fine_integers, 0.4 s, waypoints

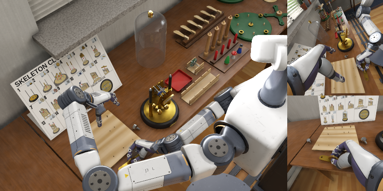R 393 288 23, 9 70 -71, 99 -13 0, 5, tips 15 37 124, 24 55 125, 7 59 125, -10 40 61, -21 39 55. L 504 293 285, -17 -5 -98, -26 96 0, 96, tips 15 11 123, 23 -103 125, 6 -106 125, -10 -41 66, -21 -39 60. Base. Camera -87 645 1322, 43 -40 -81, -70 -71 -2
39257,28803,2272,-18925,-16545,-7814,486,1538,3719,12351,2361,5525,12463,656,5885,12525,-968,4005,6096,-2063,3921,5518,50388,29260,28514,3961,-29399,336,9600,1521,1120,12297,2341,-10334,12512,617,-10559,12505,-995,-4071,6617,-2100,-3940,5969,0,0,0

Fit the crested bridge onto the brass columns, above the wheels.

39306,28810,4724,-18921,-16537,-7819,0,1645,4421,12123,2249,5126,12364,620,5403,12321,-965,4108,5713,-2102,4072,5177,50394,29258,28514,3961,-29398,338,9600,1526,1130,12294,2309,-10558,12431,616,-10620,12502,-1001,-4089,6523,-2115,-3930,5938,0,0,-1
